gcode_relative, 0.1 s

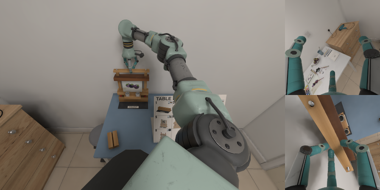R 585 -503 311, 4 -6 -100, 27 96 -5, 25, tips 0 -20 145, 29 14 147, -9 1 146. L 214 593 551, 95 9 -30, 8 -100 -4, 142, tips 0 82 147, 71 -41 147, -71 -41 147. Base. Head -48 43. Camera 80 -62 675, 49 -55 -68, -74 -67 0

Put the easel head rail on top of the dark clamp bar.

T1 G91 G1 X0.6 Y-0.6 Z-1.2 A0.0 B0.0 C0.0 S10.4
